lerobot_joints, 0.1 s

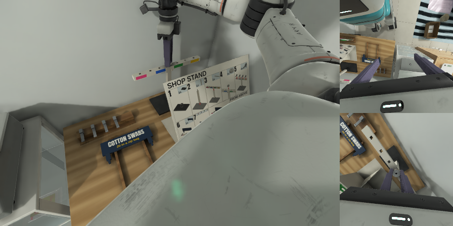R joints 102 56 -99 63 -85 94 -24, 538 -470 237, 0 0 -100, 50 -86 0, 25. L joints 153 39 -112 104 140 -100 60, 329 174 462, 0 0 -100, 0 100 0, 128. Torso joints 389. Base. Head -46 50. Camera 124 -55 574, 45 -46 -76, -72 -70 0
{"right_j1.pos": 102.1, "right_j2.pos": 55.5, "right_j3.pos": -98.5, "right_j4.pos": 62.6, "right_j5.pos": -84.5, "right_j6.pos": 94.3, "right_j7.pos": -23.5, "right_grip.pos": 20, "left_j1.pos": 152.6, "left_j2.pos": 39.2, "left_j3.pos": -111.5, "left_j4.pos": 104.4, "left_j5.pos": 140.0, "left_j6.pos": -99.9, "left_j7.pos": 60.3, "left_grip.pos": 100, "t1.pos": 389.1, "forward.pos": 0.0, "left.pos": 0.0, "turn_left.pos": 0.0, "pan.pos": -45.7, "tilt.pos": 49.7}

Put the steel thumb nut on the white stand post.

{"right_j1.pos": 102.1, "right_j2.pos": 55.6, "right_j3.pos": -98.5, "right_j4.pos": 62.6, "right_j5.pos": -84.6, "right_j6.pos": 94.4, "right_j7.pos": -20.5, "right_grip.pos": 29, "left_j1.pos": 152.6, "left_j2.pos": 39.2, "left_j3.pos": -111.5, "left_j4.pos": 104.4, "left_j5.pos": 140.0, "left_j6.pos": -99.9, "left_j7.pos": 60.3, "left_grip.pos": 100, "t1.pos": 389.1, "forward.pos": 0.0, "left.pos": 0.0, "turn_left.pos": 0.0, "pan.pos": -45.7, "tilt.pos": 49.7}
